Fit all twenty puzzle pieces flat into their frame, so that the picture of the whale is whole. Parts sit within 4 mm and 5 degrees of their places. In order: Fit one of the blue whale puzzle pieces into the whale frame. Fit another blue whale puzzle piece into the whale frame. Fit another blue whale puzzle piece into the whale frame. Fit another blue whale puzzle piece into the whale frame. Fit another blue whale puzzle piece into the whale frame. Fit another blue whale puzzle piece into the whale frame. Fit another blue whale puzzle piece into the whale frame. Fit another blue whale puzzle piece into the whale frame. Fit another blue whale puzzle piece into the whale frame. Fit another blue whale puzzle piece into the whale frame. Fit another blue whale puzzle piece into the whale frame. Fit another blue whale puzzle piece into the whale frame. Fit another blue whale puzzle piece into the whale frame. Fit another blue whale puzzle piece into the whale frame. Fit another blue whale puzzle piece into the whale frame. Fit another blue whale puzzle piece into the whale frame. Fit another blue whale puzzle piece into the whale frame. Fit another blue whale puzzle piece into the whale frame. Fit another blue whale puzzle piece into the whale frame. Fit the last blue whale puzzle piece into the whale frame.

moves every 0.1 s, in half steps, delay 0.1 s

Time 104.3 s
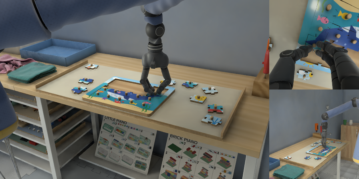C526 R519632526500600500403500524009t500484676i515516678m485516678e544503431

R503456503e497476493
R529456521e494480507
R561470543500502500500t500499500e491490522
R587486561i500499500e491504538
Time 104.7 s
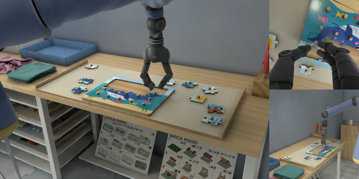C526 R520626527500600500403500523018t500480677i515520678m485520678e543499431

R599492570i500499500e487510552
R604496572501502497500e484510559
R603498570e480514567
R595502565501502497500e479522570
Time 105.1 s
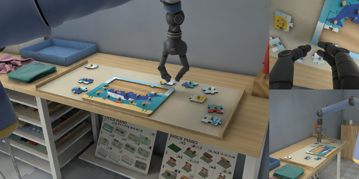C526 R543624542499600500403499525018t500479677i515520678m485520678e540499441

R581510557501502497500e479528568
R555518539
R531520520
R512512508
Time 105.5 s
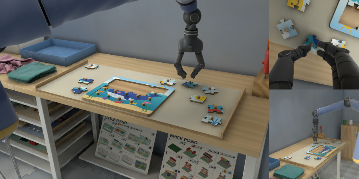C526 R560626554499600499403499526018t500479677i515519678m485520678e536503454

hold
R497498499
hold
hold
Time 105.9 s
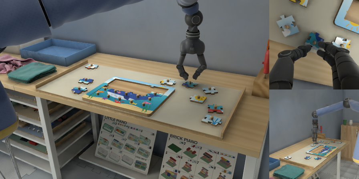C526 R562628555500600500403500526018t500479677i515519678m485520678e536504455

hold
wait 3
R497506497t500505500i500495500m500495500
R497514497
R497518497t500505500i500494500
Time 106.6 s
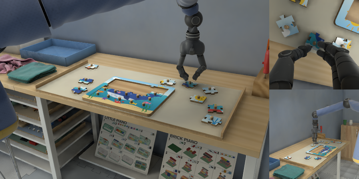C526 R562630555500600500403500526014t500481677i515518678m485518678e536505455

R497514499t500505500i500494500m500495500
R497510499t500505500i500494500m500495500
R498504501t500505500i500494500m500495500
Rt500500499i500499499m500495500
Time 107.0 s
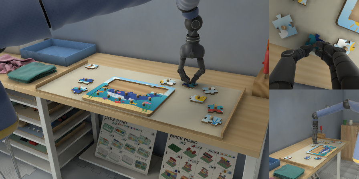C526 R562633555500600500403500526004t500486677i515513679m485512678e536507455

Rm500495500
Rt500505498i500495498m500499499
Rt500507498i500494498m500499498
Rm500500499
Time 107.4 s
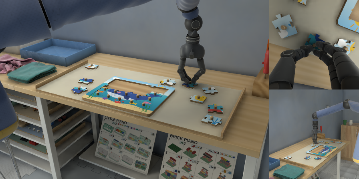C526 R562633555500600500403500526002t500486677i515513678m485508678e536508455

hold
R496496500
R496474500
R492450496
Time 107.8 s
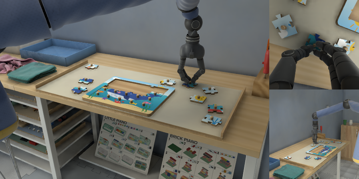C526 R562633555500600500403500526001t500487677i515513679m485508677e536507455

R467444487500498500500
R434458473500496500500e507470472
R408476464500492500500
R395488460500490500500
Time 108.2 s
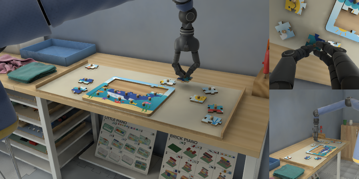C526 R553623551500600501403500524001t500488677i515513679m485508677e537501450

R389496456498490501500
R389496456498492501500e507492474
R388498457499492503500e504490482
R388500459499490503500
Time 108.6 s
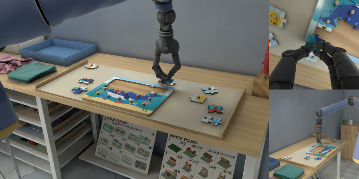C526 R529623542501600501401501517001t500488677i515513679m485508677e539497442

R398502461499492503500
R415506466499494503500
R440512476499494503500
R463514486
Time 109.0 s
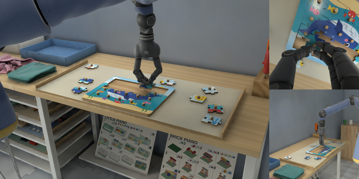C526 R511623535501600501401501512001t500488677i515513679m485508677e540497439

R481508494
hold
hold
hold
R498500501500502500500
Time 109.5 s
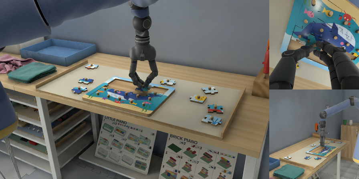C526 R506626533500600500401500511001t500488677i515513679m485508677e540498439

R498504501500506500500
R498508501500508500500
R498508501500510500500
R498508501499508498500e500508506
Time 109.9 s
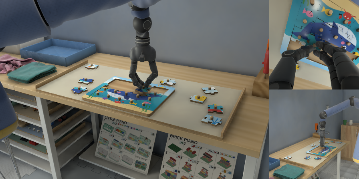C526 R506627533500600500401500514001t500488677i515513679m485508677e541499440

R498508501e498504507
R498508501e501506502
R497506499e502506499
R497504499
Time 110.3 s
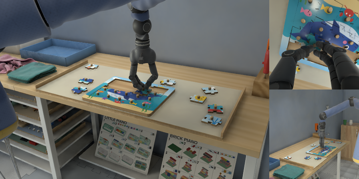C526 R506630534500600500402500518001t500488677i515513679m485508677e540500441

R497504499
R497506499
R497506499
R497504499
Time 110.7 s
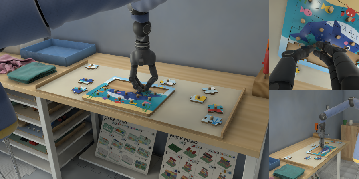C526 R506631533500600500402500518001t500488677i515513679m485508677e540501441

hold
R498500501
hold
hold
Rt500498500i500502500m500502500
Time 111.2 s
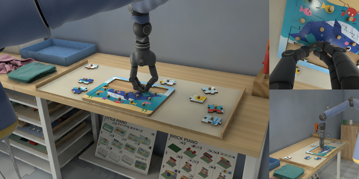C526 R506632533500600500402500518001t500487677i515513679m485508677e540501441

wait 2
Rt500498499i500502500m500502500
Rm500502500
Rt500498500i500503501
Rt500497501i500502501m500503501
R497498499t500497501i500501501m500503501
Rt500497501i500500501
Rt500497500m500503500
Rt500497500
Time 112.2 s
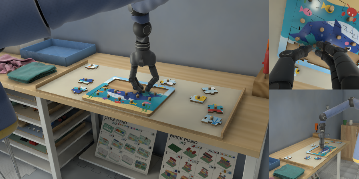C526 R506632533500600500402500518010t500482677i515514678m485514678e540501441

hold
R497496499t500498500i500506499m500505500
R497476499i500507499
R493456503500504500500
R463456520500522500500i500502500
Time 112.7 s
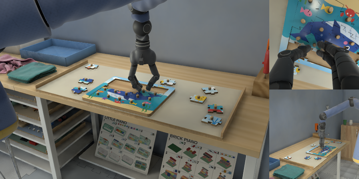C526 R506629533500600500402500518017t500479676i515519678m485519678e540501441

R429470539500542500500e482498549
R403484556500556500500e471506577
R391492562500564500500e464514591
R387498562500568500500e461522594
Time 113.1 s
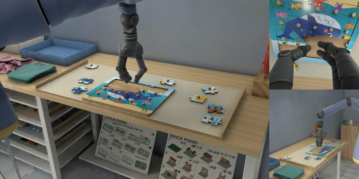C526 R491624543500600500413500549019t500479676i515520678m485520678e537499450

R387498562500570500500e454518594
R387496562500570500500e440492597
R385498563500570500500e437494594
R385496563502570499500e434500591
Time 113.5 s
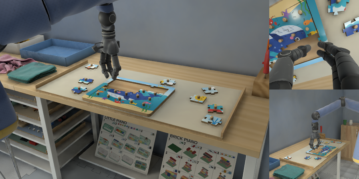C526 R467624557500600499449501586019t500479676i515520678m485520678e526500472

R386500560502568499500e428494587
R398504558503564501500e431504579
R409512549501556502500e446524565
R438518534501538502500e466536545
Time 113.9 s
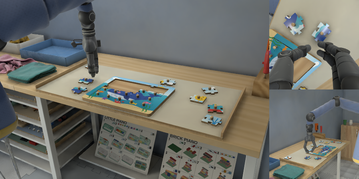C526 R444625570500600500497500600019t500479676i515520678m485520678e510499492

R466522517502520499500
R487514505502508499500
hold
hold
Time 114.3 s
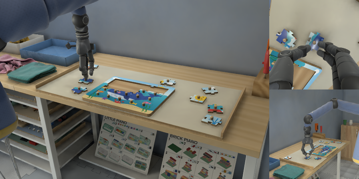C526 R437629573500600500511500599019t500479676i515520678m485520678e504504499

hold
R496506501t500505500i500496500m500496500
R496514501
R496518500t500505500i500496500
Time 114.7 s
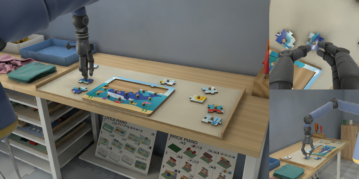C526 R437630574500600500510500599015t500481677i515518678m485518678e504504499

R497516499t500505500i500496500m500496500
R498512501t500505500i500496500m500496500
R498506501t500505500i500496500m500496500
Rt500499500i500501500m500496500
